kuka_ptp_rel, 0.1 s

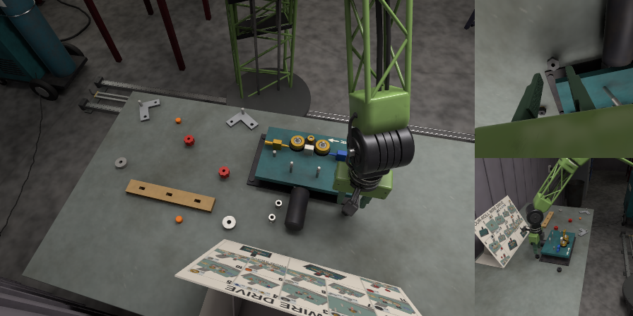R joints 2 60 84 0 36 25, 986 -37 909, -1 0 -100, -45 -89 1, 42. Torso joints 816. Base. Camera 1264 -305 1648, -54 3 -84, 20 97 -10

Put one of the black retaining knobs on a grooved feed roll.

PTP_REL {A1 0.09, A2 0.33, A3 0.01, A4 0.81, A5 -0.40, A6 -1.64}
